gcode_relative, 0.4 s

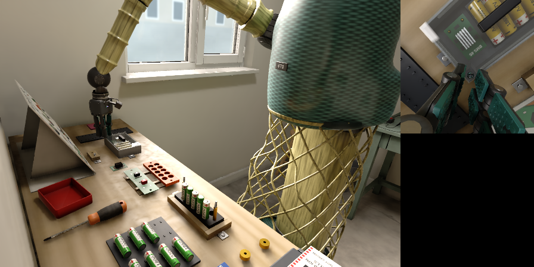R 802 -347 57, 0 0 -100, 67 74 0, 17. Base. Camera 873 729 484, -41 -83 -38, -91 42 6

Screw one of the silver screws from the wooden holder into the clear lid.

G91 G1 X3.1 Y12.2 Z0.6 A-0.6 B0.1 C51.3 S16.2
